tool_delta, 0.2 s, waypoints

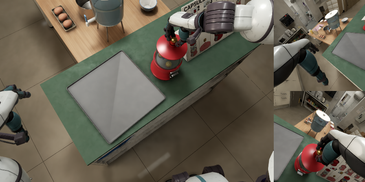R 180 704 499, 0 100 -2, -57 1 82, 21, tips 20 37 153, 34 78 155, 9 78 154. L -335 637 155, 0 100 0, 21 0 -98, 119, tips 21 14 152, 30 -130 154, 6 -130 154. Camera 962, 3 93 36, 100 -3 0

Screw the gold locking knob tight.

R501501500499499549485t503510498i499493498m499493498 L500500500500500500500
